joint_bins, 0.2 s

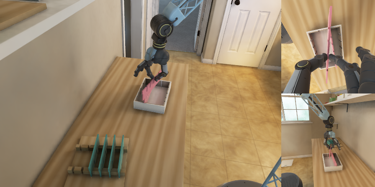R joints 67 69 46 99 102 -45 -131, 631 -397 170, 5 -9 -99, 89 -46 9, 0, tips 0 -12 174, 30 95 176, 0 10 177, -30 95 176. Torso joints 806. Base. Camera 689 547 757, 1 -80 -60, -100 -3 2

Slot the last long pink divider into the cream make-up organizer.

138 132 128 128 123 132 92 0 128 128 128 128 128 128 128 128 128 128 128 128 128 128 128 128
